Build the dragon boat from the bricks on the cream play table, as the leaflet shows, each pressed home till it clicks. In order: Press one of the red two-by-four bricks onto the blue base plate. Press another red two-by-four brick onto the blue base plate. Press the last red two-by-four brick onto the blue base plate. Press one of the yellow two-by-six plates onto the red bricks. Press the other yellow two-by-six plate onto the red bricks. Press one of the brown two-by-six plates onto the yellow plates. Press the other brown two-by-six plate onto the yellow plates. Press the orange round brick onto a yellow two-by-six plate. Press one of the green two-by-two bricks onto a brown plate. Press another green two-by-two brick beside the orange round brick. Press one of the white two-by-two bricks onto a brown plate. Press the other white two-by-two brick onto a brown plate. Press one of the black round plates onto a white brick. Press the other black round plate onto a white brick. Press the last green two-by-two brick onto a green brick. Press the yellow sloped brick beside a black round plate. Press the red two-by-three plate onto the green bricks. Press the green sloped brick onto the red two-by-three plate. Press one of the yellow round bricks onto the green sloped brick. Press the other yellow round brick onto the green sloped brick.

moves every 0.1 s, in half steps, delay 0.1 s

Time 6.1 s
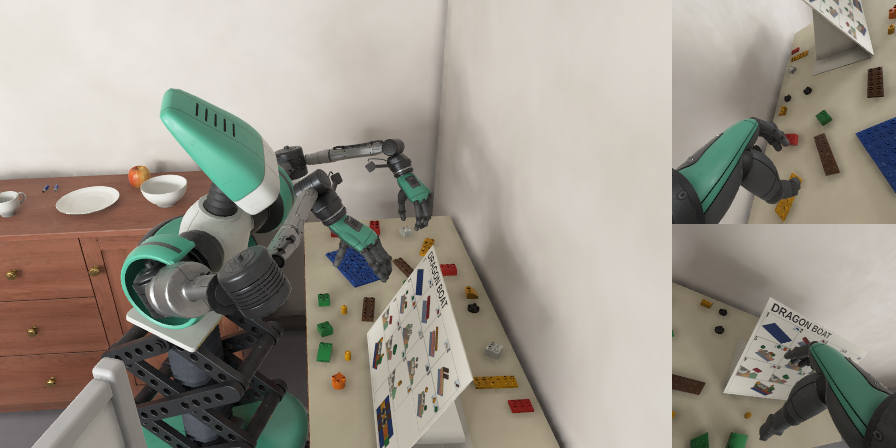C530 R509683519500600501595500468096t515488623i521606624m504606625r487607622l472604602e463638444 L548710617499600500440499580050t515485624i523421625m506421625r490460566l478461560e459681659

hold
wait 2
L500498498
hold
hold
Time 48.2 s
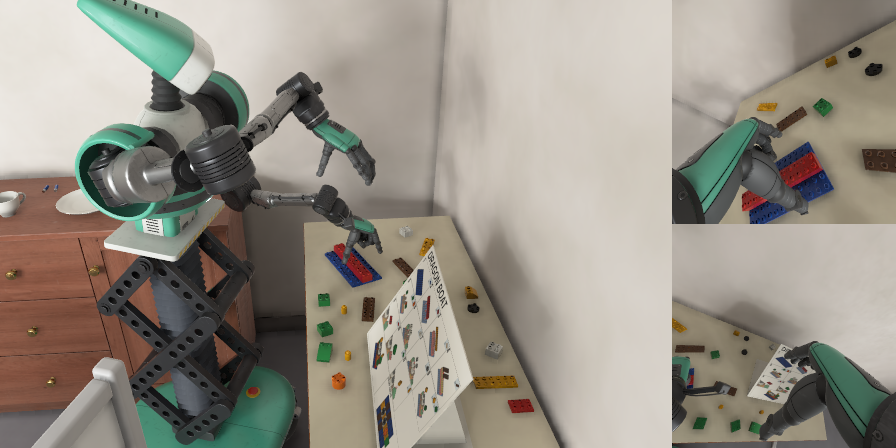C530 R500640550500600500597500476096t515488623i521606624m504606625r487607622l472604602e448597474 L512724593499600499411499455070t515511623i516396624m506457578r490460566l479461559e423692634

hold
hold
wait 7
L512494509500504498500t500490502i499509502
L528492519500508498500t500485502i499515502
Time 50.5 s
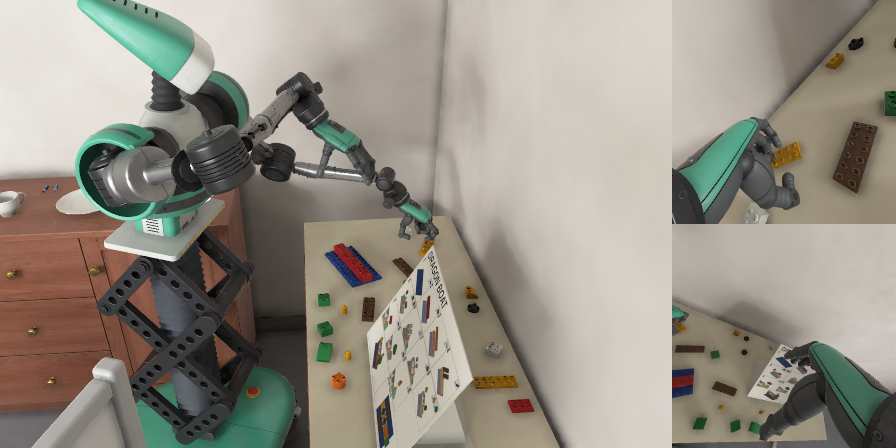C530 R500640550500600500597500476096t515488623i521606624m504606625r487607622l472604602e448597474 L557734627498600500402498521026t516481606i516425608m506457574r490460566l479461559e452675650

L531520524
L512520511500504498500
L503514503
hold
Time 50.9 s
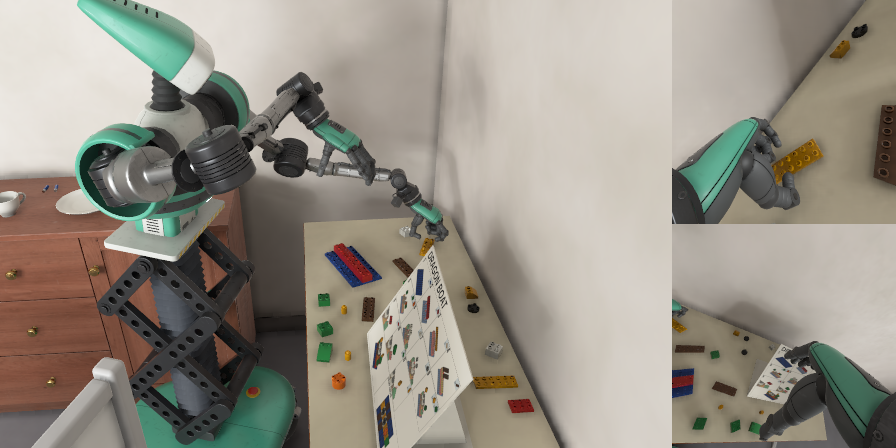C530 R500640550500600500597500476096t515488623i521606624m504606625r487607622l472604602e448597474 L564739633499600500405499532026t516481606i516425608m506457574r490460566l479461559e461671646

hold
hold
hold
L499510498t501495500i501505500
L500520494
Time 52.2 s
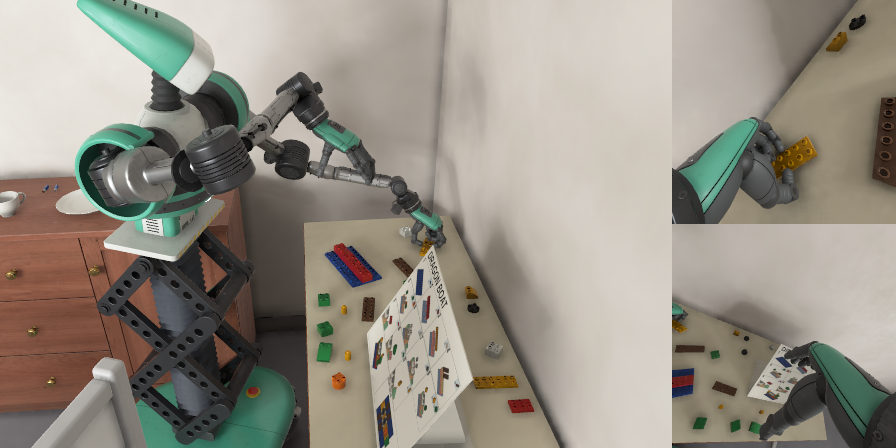C530 R500640550500600500597500476096t515488623i521606624m504606625r487607622l472604602e448597474 L565744631500600500405500531016t517476607i518434608m506457574r490460566l479461559e462671643

Lt500494498i501506497m500500497
Lm500500497r500500497l501500497
Lt501495499i501504499m500500497r500500497l500500498
Lm500500497r500500497l500500498
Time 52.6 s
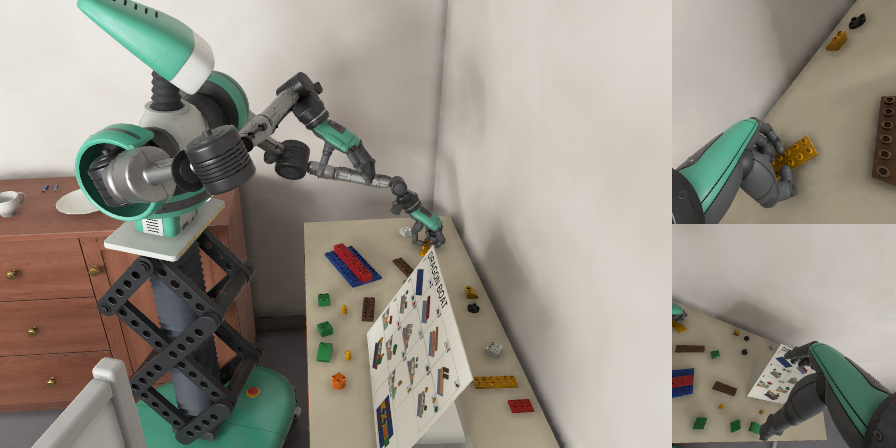C530 R500640550500600500597500476096t515488623i521606624m504606625r487607622l472604602e448597474 L565744632499600500405499531009t517472605i518439606m506457570r490460563l479461556e462671643

Lt501495499i501505499m500500497r500500497l500500498
Lm500500497r500500497l500499498
Lm500500497l500499498
Lm500500497r500499498l500499498
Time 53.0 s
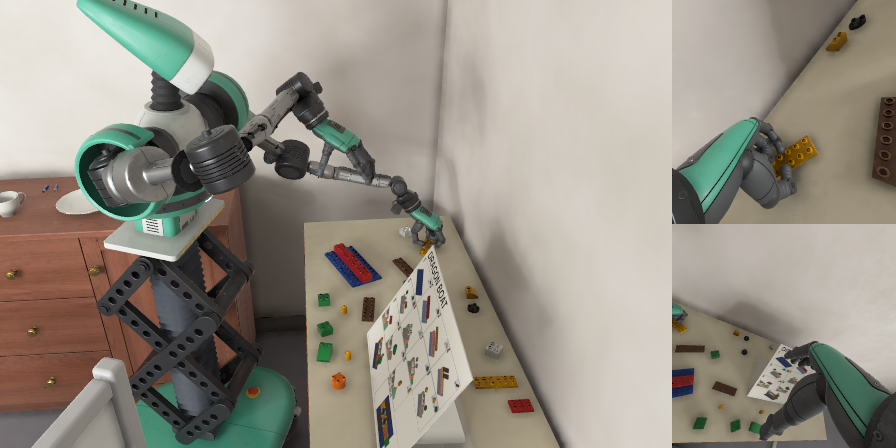C530 R500640550500600500597500476096t515488623i521606624m504606625r487607622l472604602e448597474 L565744632499600500405499531008t517470606i519438607m506457567r490460559l479460554e462671643

hold
Lm500499498r500499498l500499498e503492511
Le507482522
Le508480525
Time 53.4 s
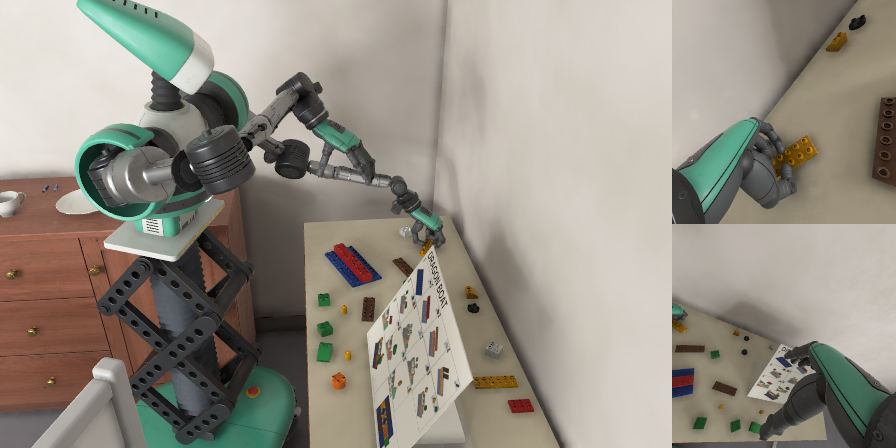C530 R500640550500600500597500476096t515488623i521606624m504606625r487607622l472604602e448597474 L565744632499600500405499531008t518470607i519438607m506456564r490459557l478459552e463671644

Lm500499500r499498499e507480520
Le510478519
Le510476517
Le511478515
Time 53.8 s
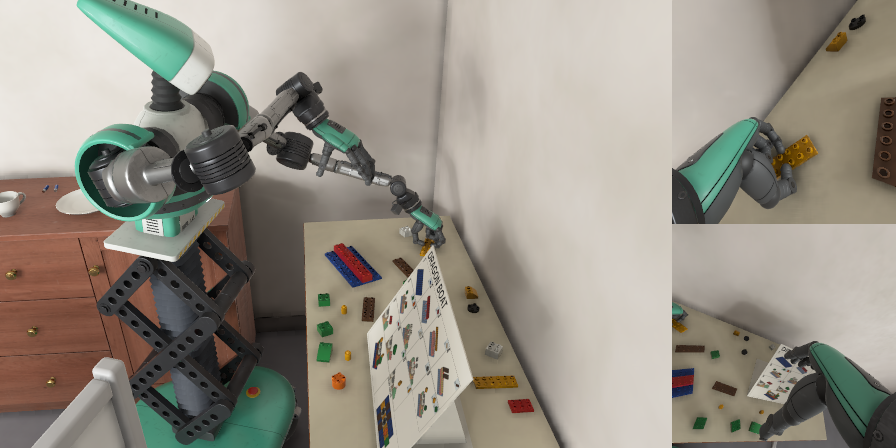C530 R500640550500600500597500476096t515488623i521606624m504606625r487607622l472604602e448597474 L565744631500600500405499532008t518470607i519438607m506455563r490457556l478458551e465665650

Le511478513
Le510478509
L500502502
hold
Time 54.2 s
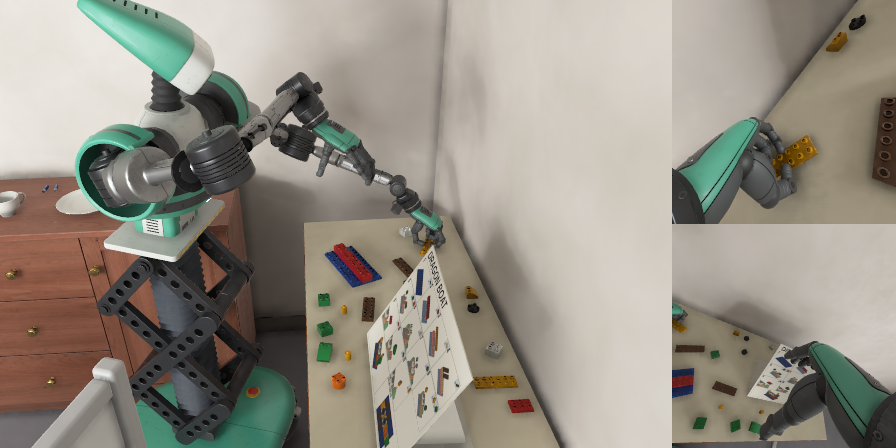C530 R500640550500600500597500476096t515488623i521606624m504606625r487607622l472604602e448597474 L565743631500600500405499532008t518470607i519438607m506455563r490457556l478458551e467660652

hold
hold
L496488499
L490474500500498500500
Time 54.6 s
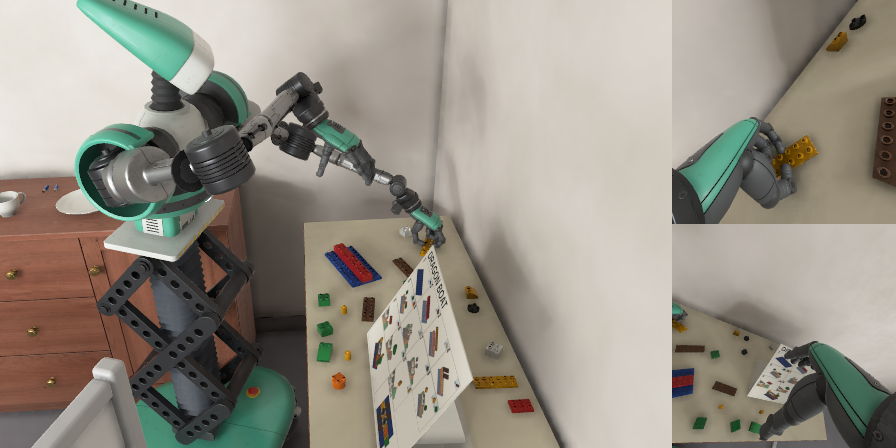C530 R500640550500600500597500476096t515488623i521606624m504606625r487607622l472604602e448597474 L564743632499600500405499531008t518470607i519438607m506455563r490457556l478458551e467660652

L470466495500490500500
L443468488500480500500
L421472484498472500500
L409476483498468501500
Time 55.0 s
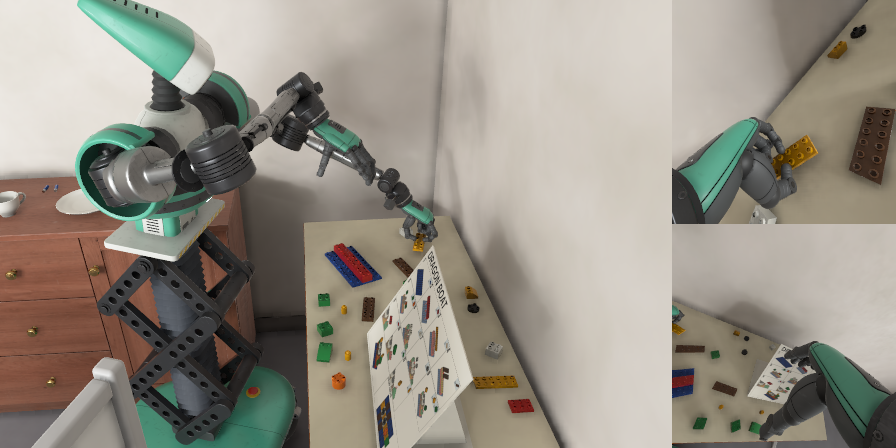C530 R500640550500600500597500476096t515488623i521606624m504606625r487607622l472604602e448597474 L556737630500600501402500521008t518470607i519438607m506455563r490457556l478458551e461657663

L404482480500468502500e452476552
L404486480500466502500e461476542
L403486482500466502500
L403486482500466502500
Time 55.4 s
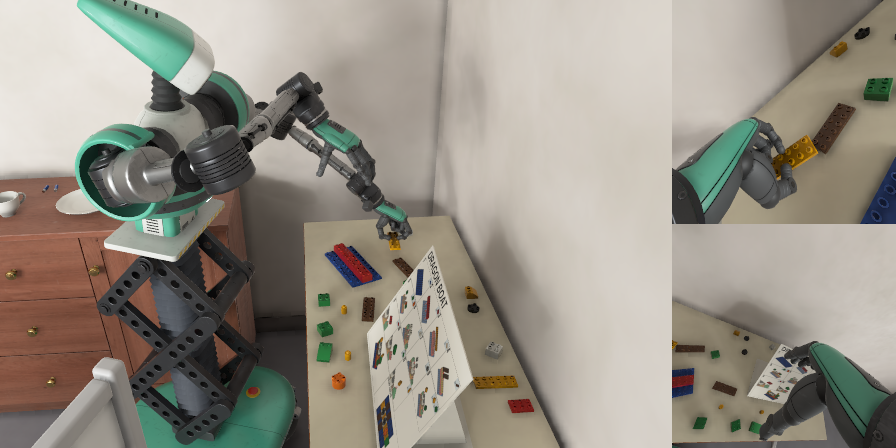C530 R500640550500600500597501476096t515488623i521606624m504606625r487607622l472604602e448597474 L535733626500600500400500496008t518470607i519438607m506455563r490457556l478458551e450652674

L403490482500466502500
L403492482500466502500
L407492483500468500500
L415496485501470502500
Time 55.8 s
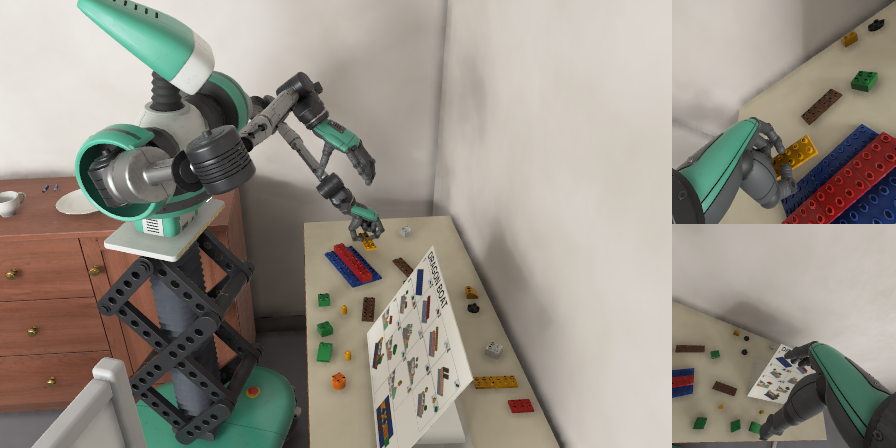C530 R500640550500600500597500476096t515488623i521606624m504606625r487607622l472604602e448597474 L514730622500600499404500471008t518470607i519438608m506455563r490457556l478458551e443649679

L431504489501476502500
L447510491501484502500
L467516494500490502500
L486518497
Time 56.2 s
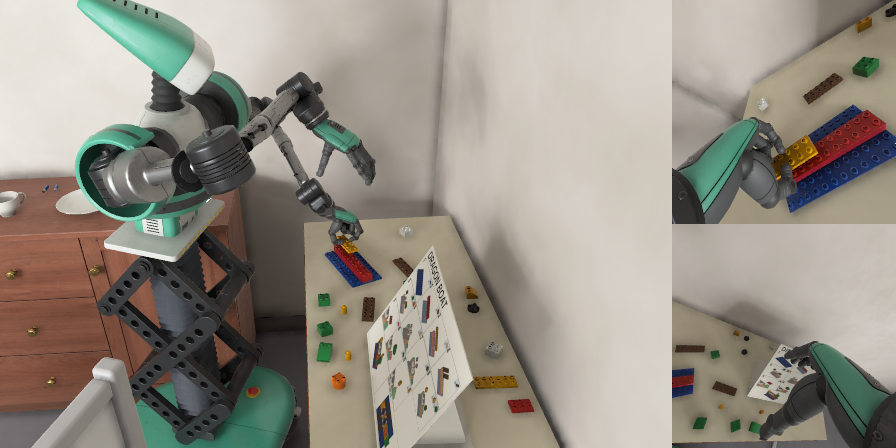C530 R500640550500600500597500476096t515488623i521606624m504606625r487607622l472604602e448597474 L499732619500600500410500456008t518470607i519438608m506455563r490457556l478458551e440651680

L498512501
hold
L500500500
hold
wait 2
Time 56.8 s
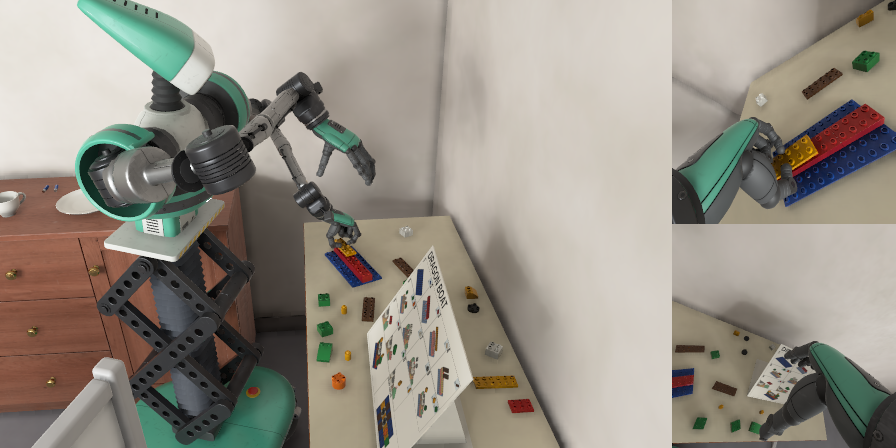C530 R500640550500600500597500476096t515488623i521606624m504606625r487607622l472604602e448597474 L499733619499600500410499455008t518470607i519438608m506455563r490457556l478458551e440652679

L502506499504504499500
L505512497
L502512499502502499500t499497498i501507497
L500510500
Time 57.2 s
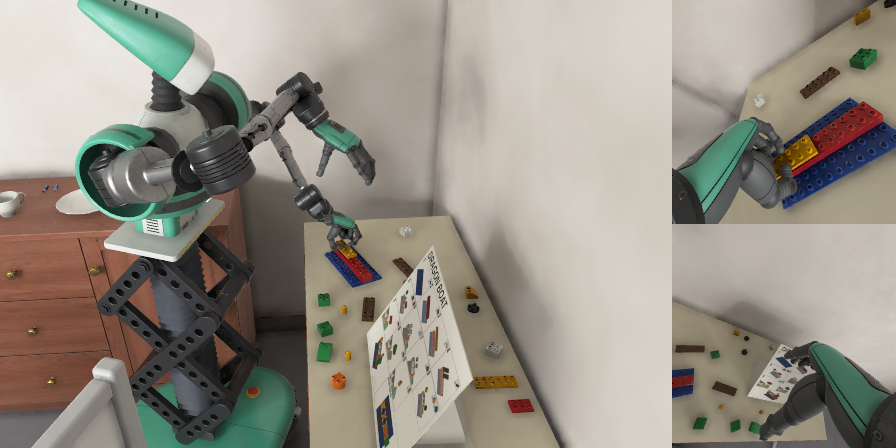C530 R500640550500600500597500476096t515488623i521606624m504606625r487607622l472604602e448597474 L500735619500600502410501457008t518470607i519438608m506455563r490457556l478458551e440654678

hold
hold
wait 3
L498508500
L498516500
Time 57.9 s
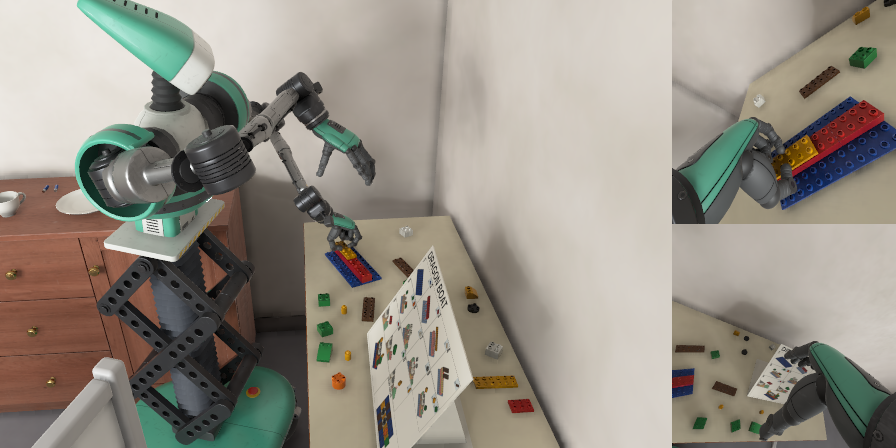C530 R500640550500600500597500476096t515488623i521606624m504606625r487607622l472604602e448597474 L500736619500600502410501457008t518470607i519438608m506455563r490457556l478458551e440654678

L498522500
L500526500
L500530502
L500534502t500497499i500507499
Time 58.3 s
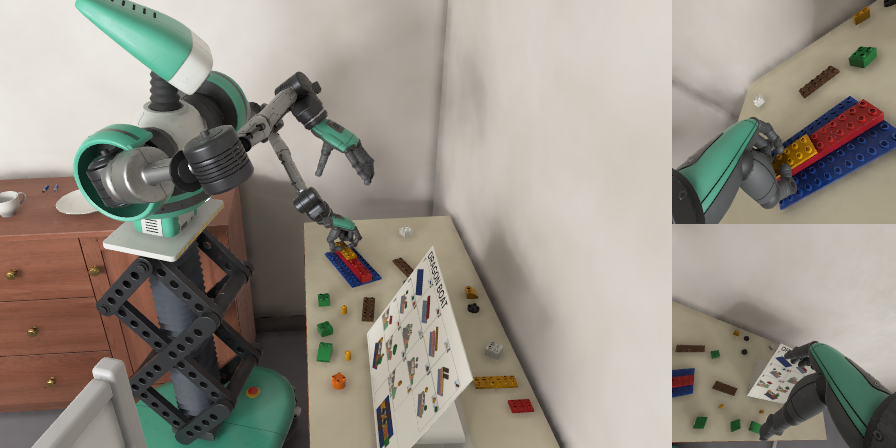C530 R499640550500600500597500476096t515488623i521606624m504606625r487607622l472604602e448597474 L500737619501600502410502457008t517469605i518437606m506455563r490457556l478458551e439655678

L500534502
L500528502
L500520502
L500512502
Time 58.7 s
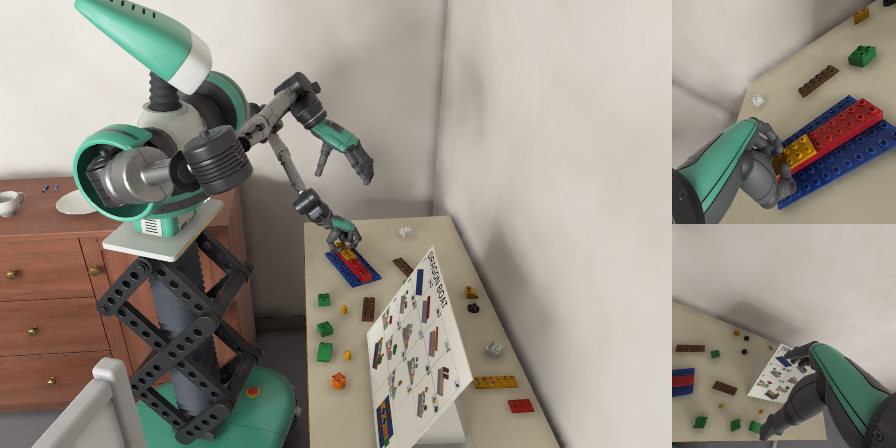C530 R499640550500600500597500476096t515488623i521606624m504606625r487607622l472604602e448597474 L500737619502600502410502457008t517469605i518437606m506455563r490457556l478458551e439656677

L500504502
L500498502
L500498502
hold
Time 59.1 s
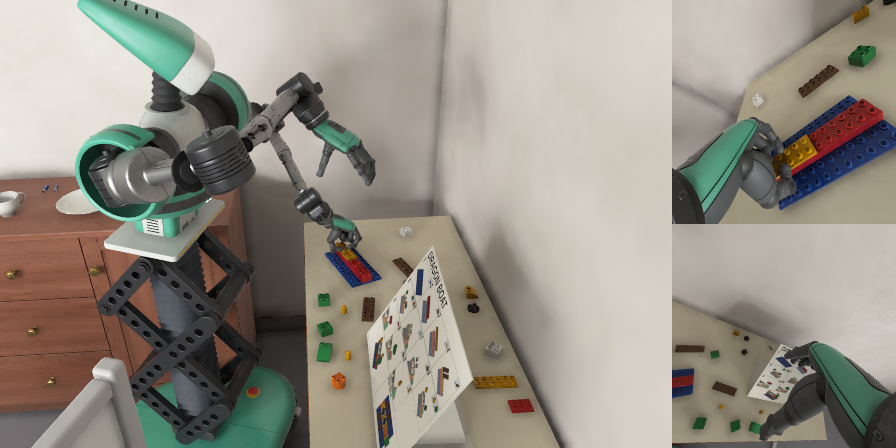C530 R500640550500600500597500476096t515488623i521606624m504606625r487607622l472604602e448597474 L500737619500600502410501457008t517469606i518438607m506455563r490457556l478458551e439655678

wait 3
L500498500t500498499i500503499
Lt500499500i500501500
Lt500501500i500499500
L500496500t500502500i500498500
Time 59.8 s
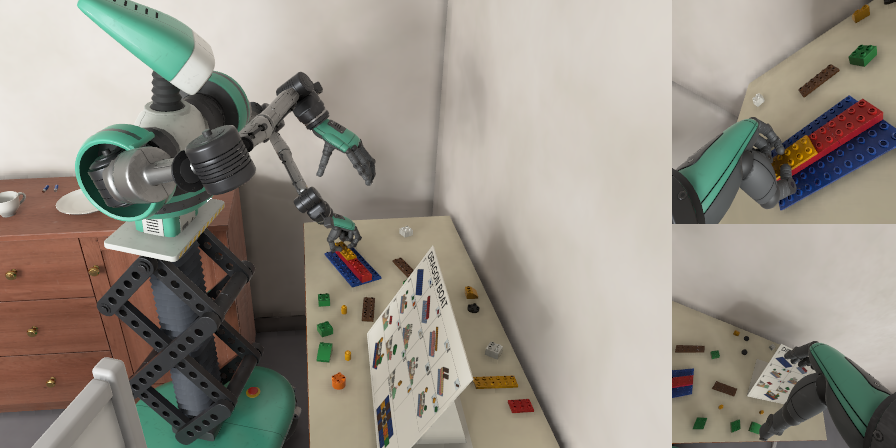C530 R500640550500600500597500476096t515488623i521606624m504606625r487607622l472604602e448597474 L500737619500600502410501457008t517470607i518438608m506455563r490457556l478458551e439655678

L500490500t500503501i500497500
L500484498t500505500i499494500m500501503r500501502l500501501
L500480500t499510501i498490500m500501507r501503503l501503503
L500480500i499491500m500502507r500502506l501502505
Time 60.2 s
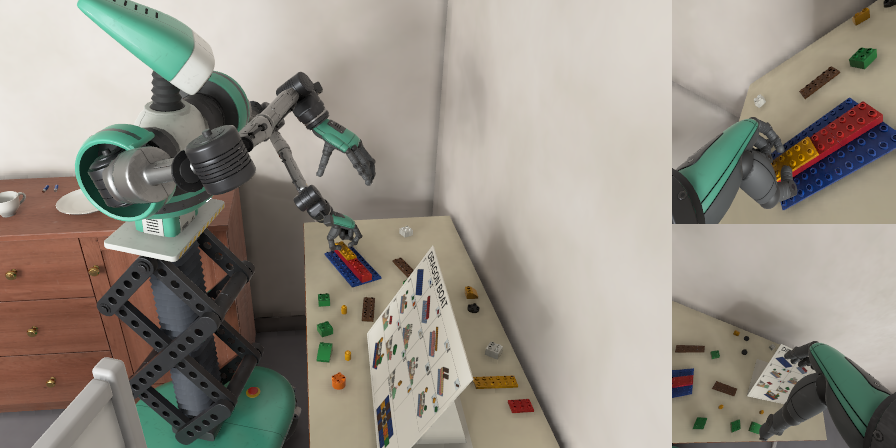C530 R500640550500600500597500476096t515488623i521606624m504606625r487607622l472604602e448597474 L500735619500600502410501457013t517473607i518434608m506455564r490458556l478459551e440654678

L500484500t499505499m500500506r500501504
L500490500t500501499m500500504l500500502
Lm500500503r500500502l500500502
Lm500500502
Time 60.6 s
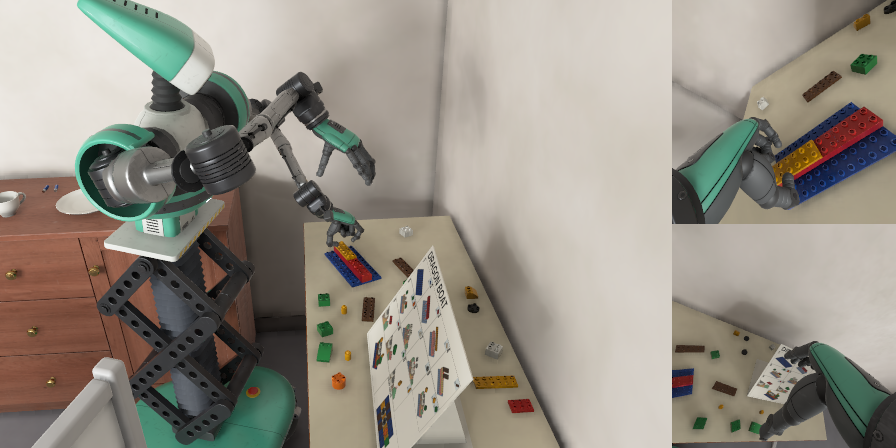C530 R500640550500600500597500476096t515488623i521606624m504606625r487607622l472604602e448597474 L500731619500600502410501457025t516481607i517426608m506456572r490460561l479461556e440652679

Lr500500502
Lr500500502l500500502
Lr500500502
Lr500500502
L500498502500502500500l501500501
L499490512500504500500
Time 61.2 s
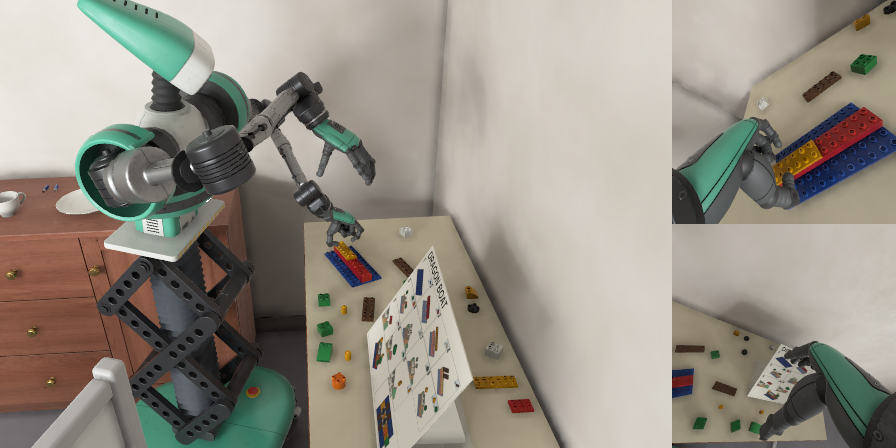C530 R500640550500600500597500476096t515488623i521606624m504606625r487607622l472604602e448597474 L500731619500600502409501458025t516481607i517425608m506456574r490460565l478461559e440652679

L498482526500506500500
L497472547500512500500
L497462561500520502500
L496454573500526502500
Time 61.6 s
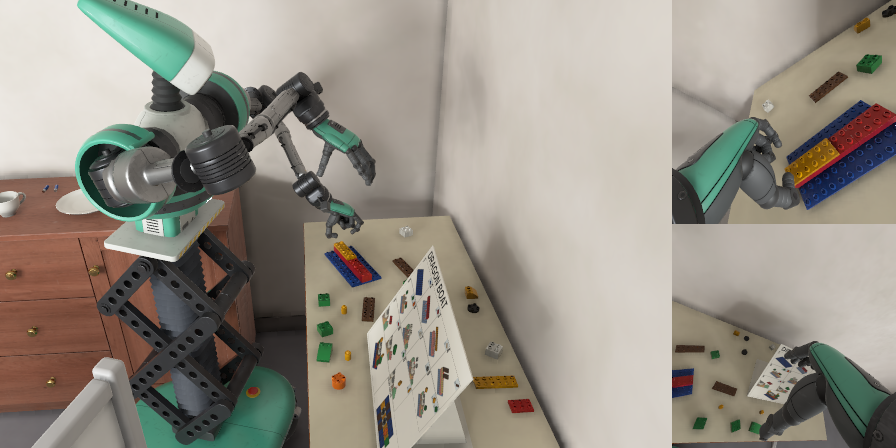C530 R500640550500600500597500476096t515488623i521606624m504606625r487607622l472604602e448597474 L499726629500600502406501467025t516481607i517425608m506456574r490460566l479461560e439635685

L494448581500528502500
L494446583498530501500e485340494
L495446585498530501500
L495444587500530500500
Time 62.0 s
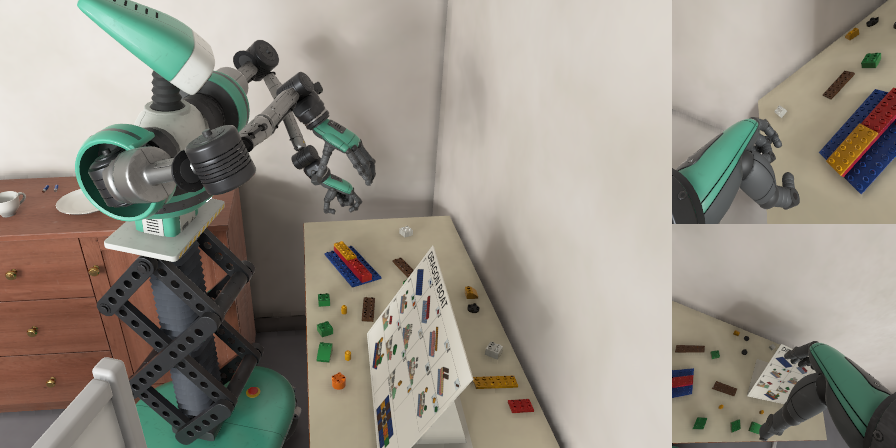C530 R500640550500600500597500476096t515488623i521606624m504606625r487607622l472604602e448597474 L498714647500600501401501489025t516481607i517425608m506456574r490460566l479461560e436602685

L495444587500530502500
L495446587498530501500
L493446587498530501500
L493446587500530502500
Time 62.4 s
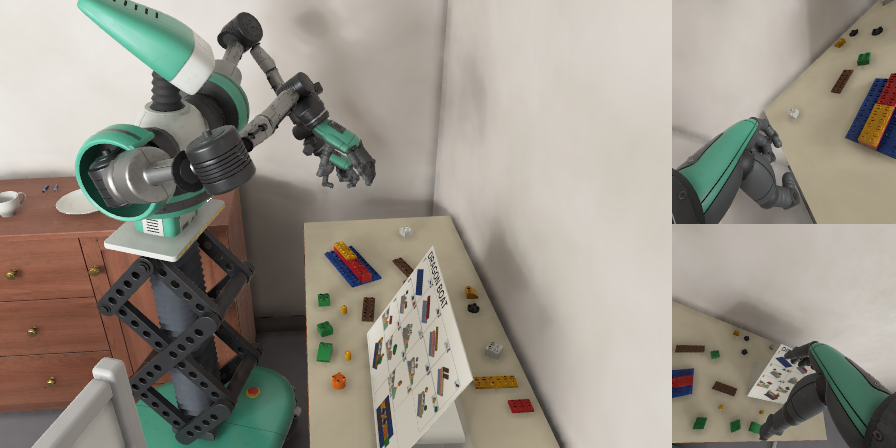C530 R500640550500600500597501476096t515488623i521606624m504606625r487607622l472604602e448597474 L497704663501600501400500509025t516481607i517425608m506456574r490460566l479461560e427588682

L493446585500530502500
L492450581498528501500
L494454575498526501500
L497460563500522502500
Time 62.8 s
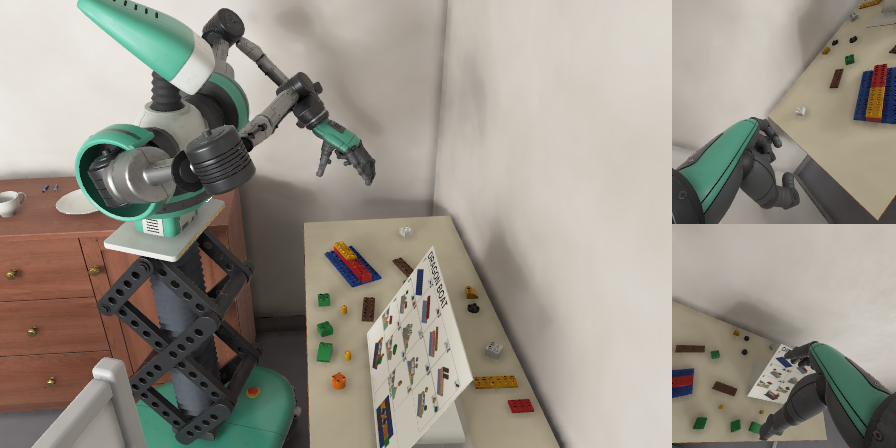C530 R500640550500600500597500476096t515488623i521606624m504606625r487607622l472604602e448597474 L495692682500600500405500530025t516481607i517425608m506456574r490460566l479461560e415585681

L498468549500518502500
L498478534500512500500e490510506
L499486522e493508504
L500492510e498502501
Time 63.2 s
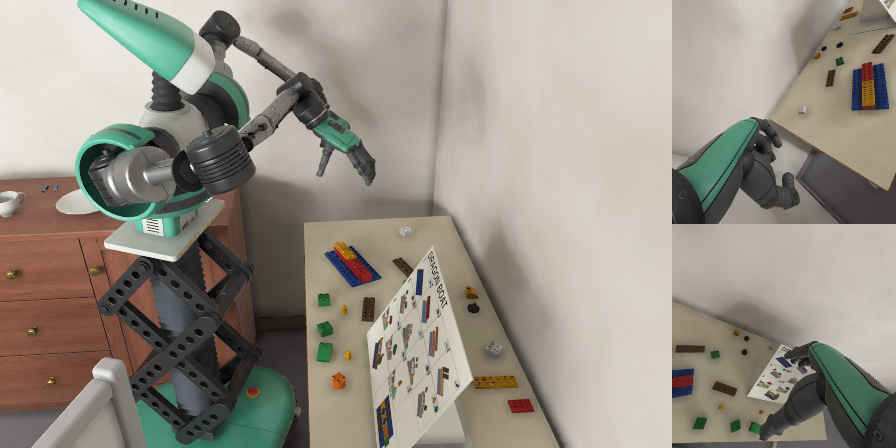C530 R500640550500600500597500476096t515488623i521606624m504606625r487607622l472604602e448597474 L495686692500600500409500541025t516481607i517425608m506456574r490460566l479461560e411587682

hold
hold
L500500500
hold
B501500495
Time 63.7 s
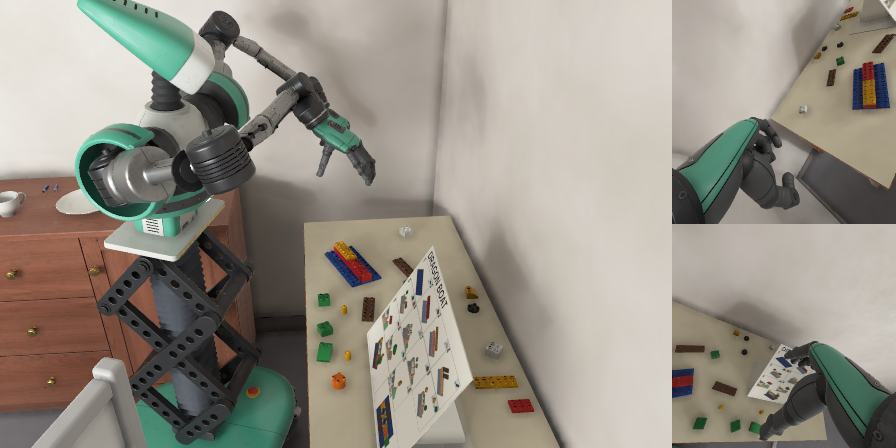C530 R500640550500600500597500476096t515488623i521606624m504606625r487607622l472604602e448597474 L495686692500600500409500541025t516481607i517425608m506456574r490460566l479461560e411587682

B502500485
B503499475
B505499465
B507499455
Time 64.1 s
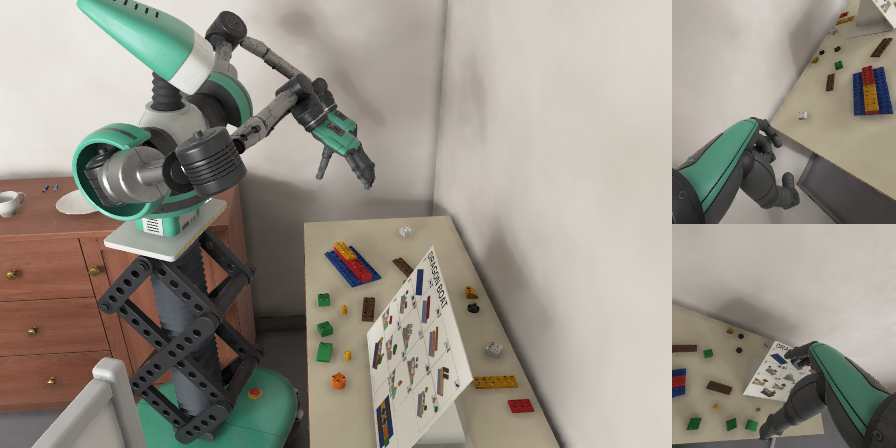C530 R500640544500600500596500471096t515488623i521606624m504606625r487607622l472604602e445597472 L502686686500600500411500546025t516481607i517425608m506456574r490460566l479461560e416587681

B508498447
B509498439
B510498433
B510497428
